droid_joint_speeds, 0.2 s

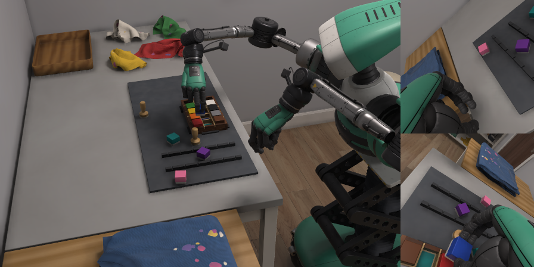R joints 128 60 -93 89 126 -77 -50, 575 -220 913, 2 1 -100, 20 98 1, 27, tips 15 24 124, 24 67 125, 6 67 125, -10 41 57, -21 40 52. L joints 152 50 -100 130 89 -83 80, 463 94 942, -2 0 -100, -100 1 2, 15, tips 15 -32 125, 24 -62 126, 6 -62 125, -10 -40 66, -21 -39 59. Torso joints 91. Base. Camera 860 1093 1721, -17 -81 -56, -97 24 -4

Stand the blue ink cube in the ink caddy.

[-0.10, 0.32, 0.04, -0.02, 0.19, -0.43, -0.75, 0.87, 0.000, 0.000, 0.000, 0.000, 0.000, 0.000, 0.000, 0.000, 0.000, 0.000, 0.000, 0.000, 0.000, 0.000, 0.000, 0.00, 0.00, 0.00, 0.00, 0.00, 0.00, 0.00, 0.84, 0.000, 0.000, 0.000, 0.000, 0.000, 0.000, 0.000, 0.000, 0.000, 0.000, 0.000, 0.000, 0.000, 0.000, 0.000, 0.000, 0.000, 0.000, 0.00]
